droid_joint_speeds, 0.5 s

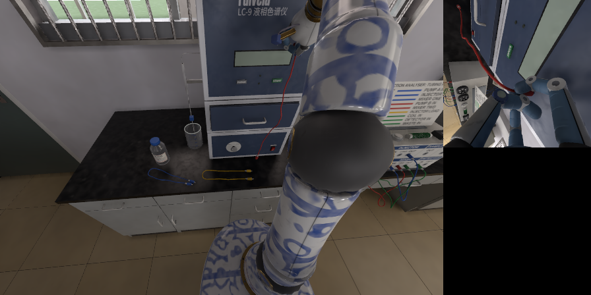R joints -32 7 -56 62 11 73 -6, 553 -134 590, 64 -17 -75, 72 -19 66, 13, tips 0 28 103, 8 0 128, -8 0 127. Torso joints 543. Base. Head -5 47. Camera 20 144 748, 68 -6 -73, -9 -100 0

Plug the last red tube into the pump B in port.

[0.07, 0.03, -0.01, -0.02, 0.04, -0.01, -0.02, 0.91, 0.000, 0.000, 0.000, 0.000, 0.000, 0.000, 0.000, 0.000, 0.000, 0.000, 0.000, 0.000, 0.000, 0.00, 0.00]
